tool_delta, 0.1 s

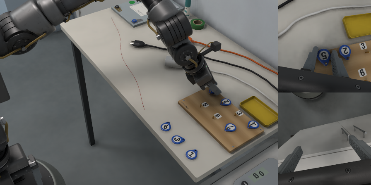R -280 637 355, 0 100 0, 84 0 54, 110. L 248 721 787, 61 79 9, 15 0 -99, 31. Camera 755, 0 69 73, 100 1 0

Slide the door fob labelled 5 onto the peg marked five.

R500500500 L508500489500500500470
